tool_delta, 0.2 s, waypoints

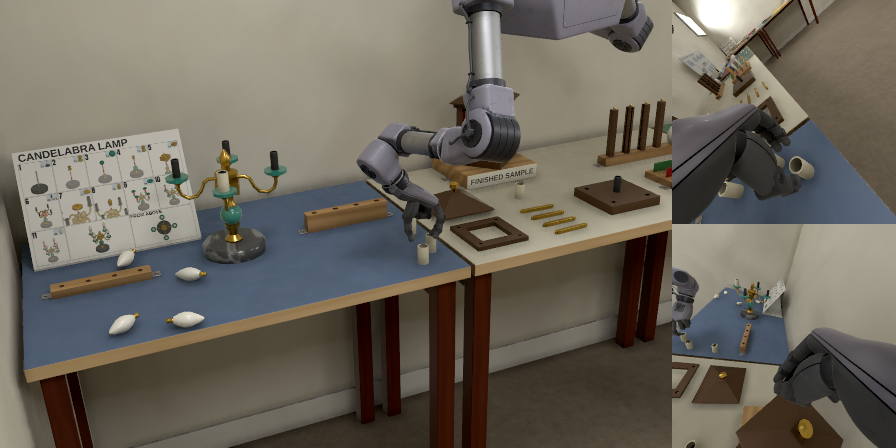R 403 455 2189, -5 94 -33, -100 -5 1, 0, tips 15 41 124, 21 52 125, 5 49 125, -12 41 60, -27 39 55. L 167 756 1655, 0 100 0, -95 0 -31, 42, tips 15 -18 124, 23 -75 125, 5 -75 125, -11 -40 66, -27 -38 59. Base. Camera 831, -2 40 92, 100 5 0

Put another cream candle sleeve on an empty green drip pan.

R500500500t501504499i500498499m500500499r500500500l500500500 L500500528500500500499t500500500i500500500r500500500l500500500 B500500500
